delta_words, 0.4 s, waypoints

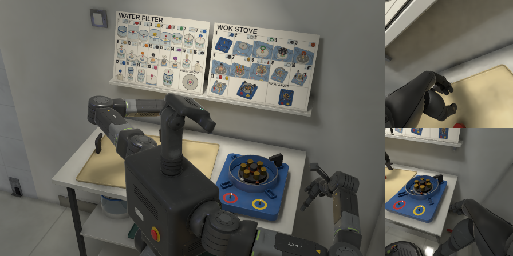R 410 1109 1199, -49 86 9, 36 11 92, 96, tips 15 -12 123, 21 106 124, 4 106 125, -13 107 122, -28 104 102. L -65 1183 1730, 4 100 0, 3 0 -100, 26, tips 15 -26 124, 23 -67 125, 7 -68 125, -10 -41 66, -21 -40 59. Base. Camera 1309, 0 56 83, 100 0 0

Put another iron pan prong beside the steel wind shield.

R right 0 L left 69 down 24 away 100 cw 5 tipleft 2t500500500i500500500m500500500l500500500 B500500500
